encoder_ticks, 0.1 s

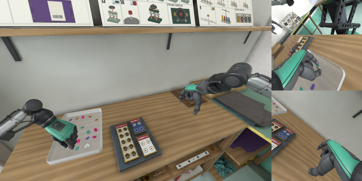R joints 52 76 -36 119 72 -69 23, 491 -288 201, 0 -1 -100, 97 26 0, 49, tips 15 3 125, 15 91 125, 6 43 74, -10 40 66, -22 39 60. L joints 41 51 -33 89 95 -96 -86, 442 259 43, 0 0 -100, 34 94 0, 7, tips 15 -31 124, 15 -63 125, 6 -44 72, -10 -40 64, -21 -39 58. Torso joints 248. Base. Head -6 26. Camera 146 -9 521, 83 -9 -54, -10 -99 1
2643,2915,1635,3403,2864,1259,2314,49,15,3,125,15,91,125,6,43,74,-10,40,66,-22,39,60,2514,2626,1672,3062,3131,961,1068,7,15,-31,124,15,-63,125,6,-44,72,-10,-40,64,-21,-39,58,248,0,0,2048,1980,2344

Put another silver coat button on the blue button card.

2643,2915,1635,3402,2865,1259,2313,50,15,3,125,15,91,125,6,43,73,-10,40,65,-21,39,60,2502,2615,1685,3130,3105,1038,1240,5,15,-33,124,15,-61,125,6,-44,73,-10,-40,65,-22,-39,58,248,0,0,2048,1980,2345
